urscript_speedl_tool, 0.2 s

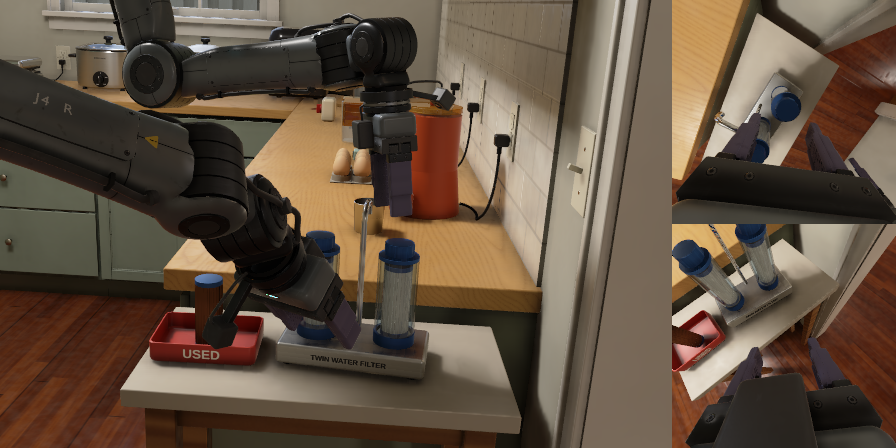R -2 350 780, 37 74 56, 83 0 -55, 66. L 88 260 992, 12 99 -6, 23 -8 -97, 64. Base. Camera 497, 1 28 96, 100 -4 0

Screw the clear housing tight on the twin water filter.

speedl(in_tool([0.000, 0.000, 0.000, 0.00, 0.00, 0.00]), a=5) # right
rq_move(76) # right
speedl(in_tool([-0.050, -0.047, -0.121, -0.39, 0.44, 0.00]), a=5) # left
rq_move(82) # left
set_base([0.000, 0.000, 0.00])
